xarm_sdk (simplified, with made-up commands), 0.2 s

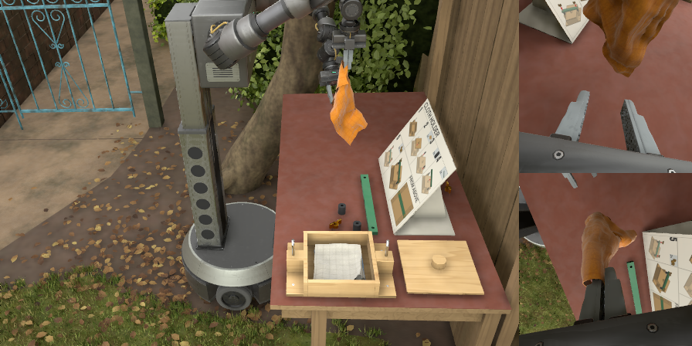R 479 -108 1177, 0 0 -100, 100 2 0, 2. L 457 39 962, 19 -73 -66, -97 -23 -2, 39. Base. Camera 359 -1811 1968, -10 80 -59, 99 9 -5
right.set_servo_cartesian([479.0, -107.5, 1177.2, -179.9, 0.1, 91.2])
right.set_gripper_position(13)
left.set_servo_cartesian([457.2, 39.2, 961.9, -178.7, -48.7, -77.4])
left.set_gripper_position(303)
base.move(0.0, 0.0, 0.0)

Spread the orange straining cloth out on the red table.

right.set_servo_cartesian([479.2, -107.6, 1177.2, -179.9, 0.1, 91.3])
right.set_gripper_position(3)
left.set_servo_cartesian([447.3, 32.3, 962.2, -178.8, -49.9, -70.3])
base.move(-0.1, 0.0, 0.0)
